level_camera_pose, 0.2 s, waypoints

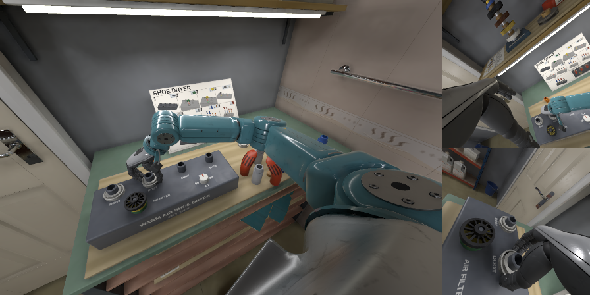R -241 395 311, 1 100 -1, -99 1 14, 51, tips 15 9 125, 22 76 125, 4 76 125. L -157 -55 208, 0 100 0, 67 0 -74, 96, tips 15 12 123, 21 -106 124, 4 -106 125. Base. Camera 493, 0 64 77, 100 0 0
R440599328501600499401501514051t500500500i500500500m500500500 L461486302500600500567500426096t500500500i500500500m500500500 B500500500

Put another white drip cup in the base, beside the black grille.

R440598328501600499401501514037t500501500i500499500m500499500
